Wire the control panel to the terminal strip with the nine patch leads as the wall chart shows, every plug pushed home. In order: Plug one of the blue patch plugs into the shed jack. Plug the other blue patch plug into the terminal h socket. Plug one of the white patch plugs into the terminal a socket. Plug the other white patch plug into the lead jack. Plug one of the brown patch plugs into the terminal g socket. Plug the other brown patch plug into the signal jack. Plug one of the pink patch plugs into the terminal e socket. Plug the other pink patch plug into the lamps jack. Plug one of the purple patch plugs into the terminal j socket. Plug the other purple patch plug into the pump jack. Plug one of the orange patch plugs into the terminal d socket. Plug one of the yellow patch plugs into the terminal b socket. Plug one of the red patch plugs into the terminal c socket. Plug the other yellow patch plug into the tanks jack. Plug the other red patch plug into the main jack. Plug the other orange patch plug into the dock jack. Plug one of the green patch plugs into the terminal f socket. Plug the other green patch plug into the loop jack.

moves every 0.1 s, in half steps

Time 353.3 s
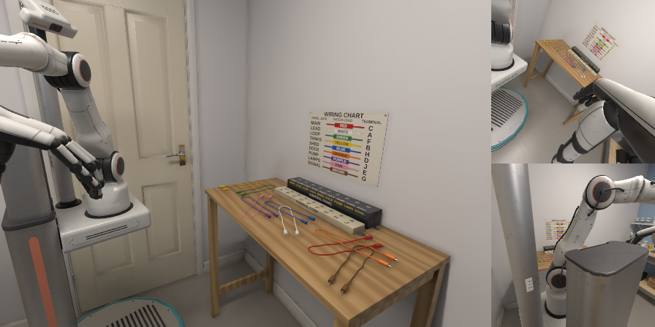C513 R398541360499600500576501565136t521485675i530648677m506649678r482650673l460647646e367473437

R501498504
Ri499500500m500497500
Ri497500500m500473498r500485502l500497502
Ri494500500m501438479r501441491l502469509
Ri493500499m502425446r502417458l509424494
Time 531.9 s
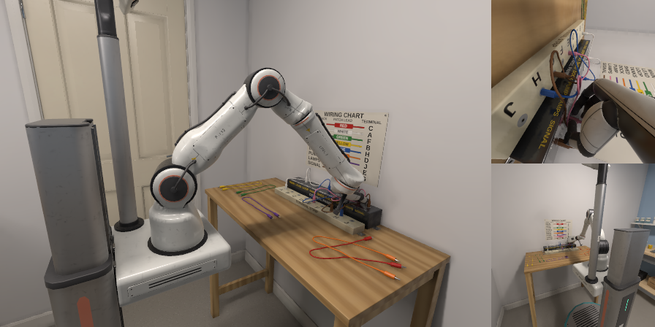C513 R622593486581552528467499594003t524549655i526585657m509562604r486557589l469557580e510485421

Rl501500502
Ri500499500r500500503l501500502
R500494500r500500502l501500502
R500486500l500499502
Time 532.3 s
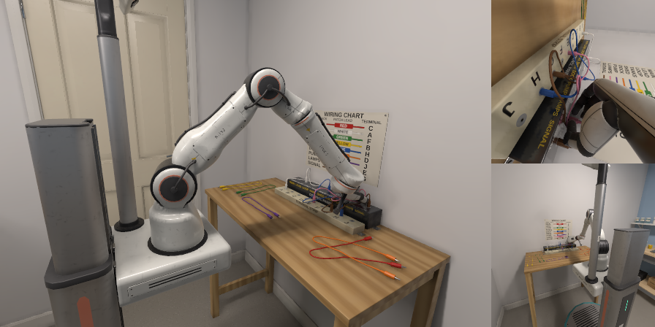C513 R622592487581552528467499594004t525548655i525585657m509561606r486557593l470557583e510485421

R503470499
R505460499
R504470498t499501500
Rl501500501
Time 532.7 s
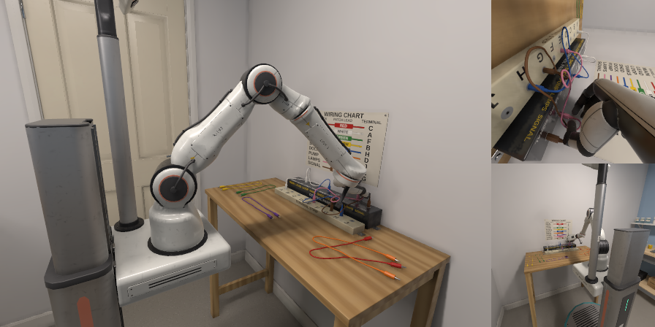C513 R623586486580552528467499594003t525548655i525585657m509561606r486557593l469556584e508483420

hold
Rt500502500i500497500
Rt500505500i501495500
R497500501i501494500
Rt500504500i501494500
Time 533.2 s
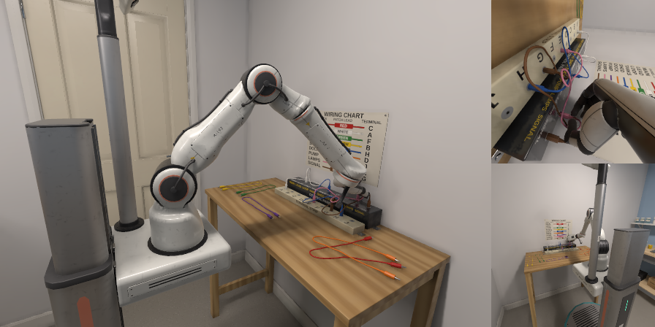C513 R623586486581552528467499594000t524553655i526580657m509561606r486557594l470556585e508483420

Rt500503500i500494500
Rt500499500i500498500
Rt501507496i501491495m500500498r500500498l500500498
Rt502516491i503484490m500500495r500500496l500500496
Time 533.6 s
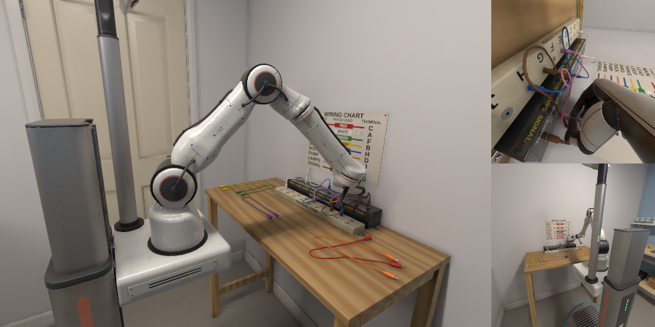C513 R623586487581552528467499594000t524554655i526577657m509561605r486557593l470556584e508483421

Rt503523488i505479486r500500496l501500496
Rt502518491i502483489m500500495r500500496l501501496
R498504496t502516492m500500495r500500496l501501496
R499506497t503512494i502487492r500501496
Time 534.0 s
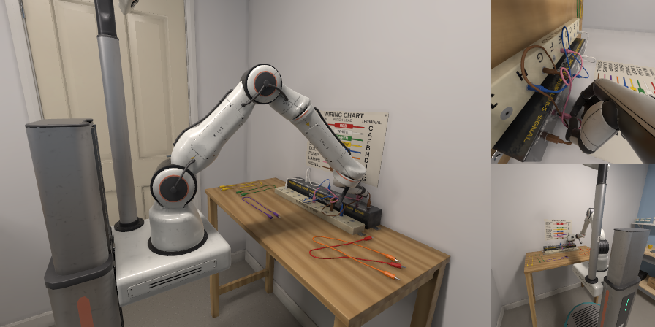C513 R623586487581552529467499594000t524557653i528576657m509561598r486557587l470557579e508483421

R498512499t502511495m500500496r500501496l500501497
R495516497t502514493i501485491m500500496r499501496l500501497
R492520493t502516492i501483490m500500496r499501496l500501497
R492522493t503518491i501481488m500501496r499501497l500501497
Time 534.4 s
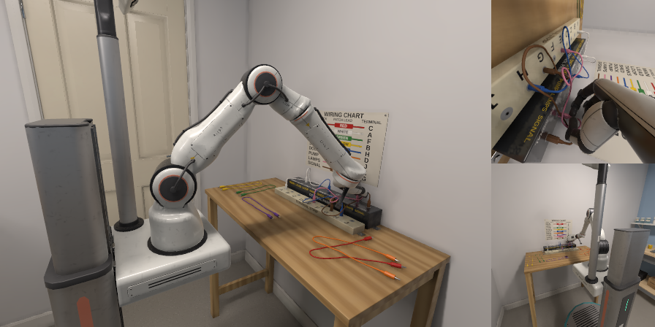C513 R623587487581551529467499594000t524557653i530576657m509562593r486558582l469558575e508483421

R496522495t503520490i501479486r500502498
R501518498m500502498r500502498l500501498
R503518499m500502498
R500518500t506519490r499502499
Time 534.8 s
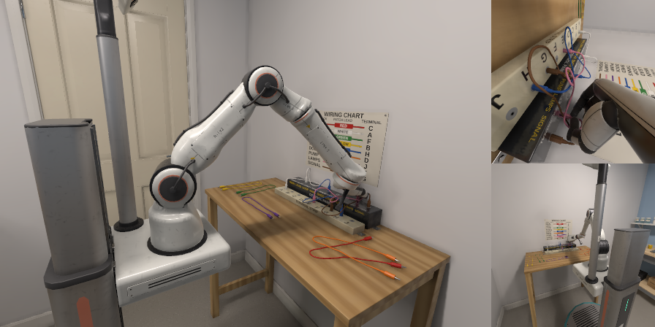C513 R623588486581551529467499594000t522558653i526576656m509564589r486560580l469559572e509484421

R497518498
hold
hold
R498508499
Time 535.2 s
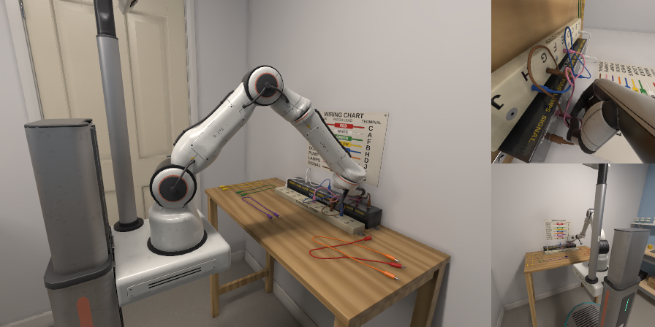C513 R623588486581552529467499594000t522558653i526576657m509564589r485561579l469560572e509484421

R498500499t505514494i503485491m500500503r500499502l501499502
R498500499t503500499i500499497m500498509r501496505l502497507
R498500499t502492502i498508500m499500511r500497511l501497508
Rt502491502i498510500m499498512r500498507
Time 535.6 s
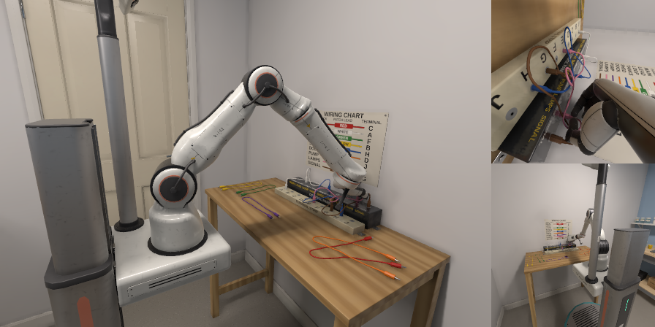C513 R623588486580552528467499594000t524553654i526581656m509563599r486557588l470556579e509483421

Rt502491502i499509501
Rt501494501i499503500m500499505r500500503l500500502
Rl500500502
R497498498i500499500r500500503l501500502
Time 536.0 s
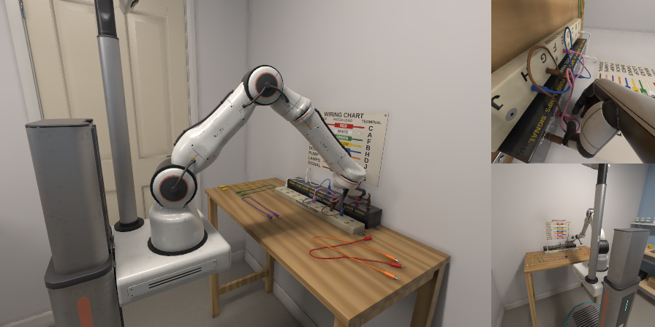C513 R623588486581552528467500594006t525546655i525586657m509562605r486557592l469556582e509483421

R491496495r500500502l501500502
R485492491r500500502
R481488489t500498500i500501500l500499502
R473482486t499500500
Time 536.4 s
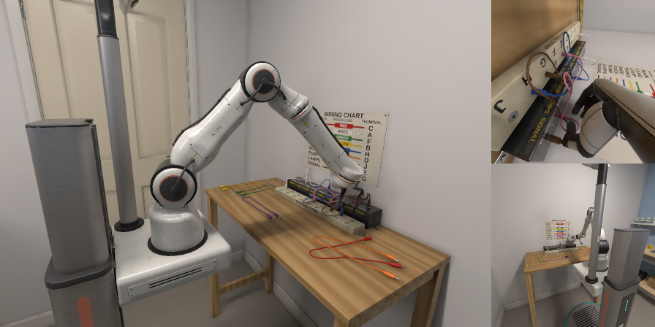C513 R620587485581552529467499594008t525545655i525587657m509562605r486557594l470555585e507481420

R462476486502498501500
R441474490501494505500t500501500
R420482497500488512500
R402490504499476518500
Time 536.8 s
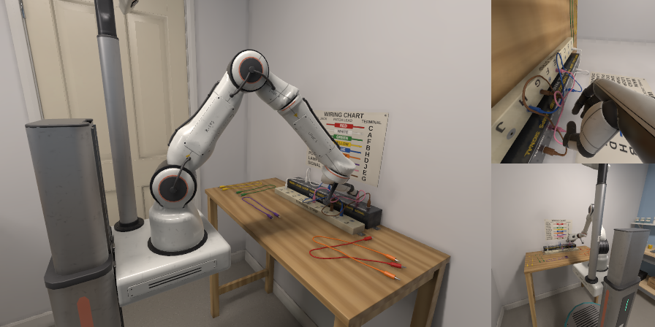C513 R605582484576556534461497592008t525545655i525587657m509562606r486557594l469555585e499475417

R392498512498466527500
R392502517492458533500
R399506516485454533500
R406506516479452532500
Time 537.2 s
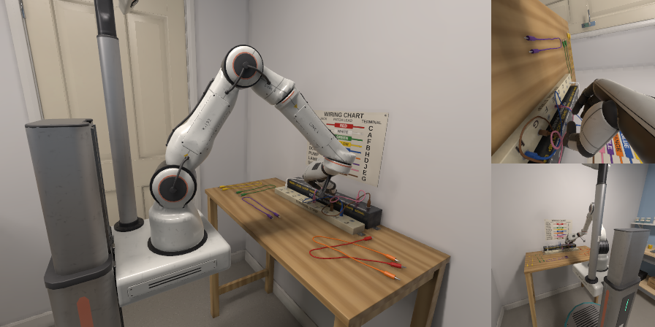C513 R581584488549573548436492576007t525546655i525587657m509562606r486557594l469555585e495473417

R416508515474454528500
R424508515468456525500
R426510514463456522500
R432510513459458517500
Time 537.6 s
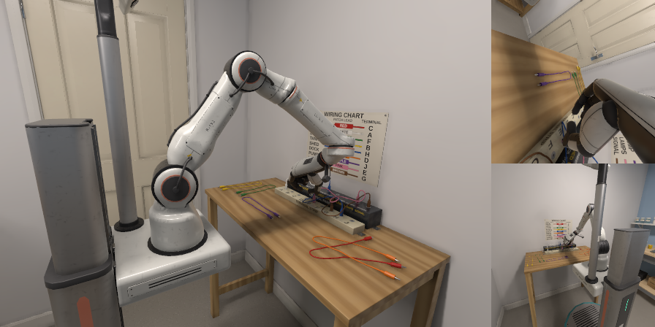C513 R564587490521589540416496554007t525546655i525587657m509562606r486557594l469555585e497475422

R434510512455460513500
R434510512453462509500
R435512515452464506500
R436514513452464502500
